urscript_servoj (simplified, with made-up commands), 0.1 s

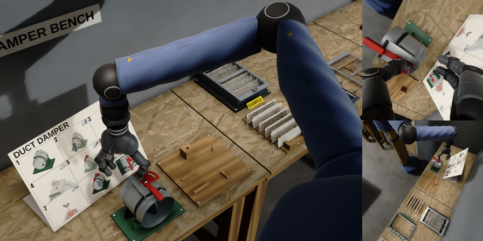R joints 103 47 -117 99 -72 6 121, 775 -357 1098, -1 0 -100, 94 34 -1, 74, tips 0 -51 175, 15 46 176, -15 46 177. Torso joints 907. Base. Camera 135 191 2086, 44 -58 -68, -79 -61 0
servoj([1.8004, 0.8263, -2.0384, 1.7322, -1.2591, 0.1035, 2.1147])
rq_move(130)
set_thumb([0.000, -0.051, 0.175])
set_index([0.015, 0.046, 0.176])
set_middle([-0.015, 0.046, 0.177])
set_torso([0.907])
set_base([0.000, 0.000, 0.0000])

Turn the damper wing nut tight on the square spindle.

servoj([1.7921, 0.8040, -2.0320, 1.6932, -1.2579, 0.1135, 2.1012])
rq_move(138)
set_thumb([0.000, -0.046, 0.175])
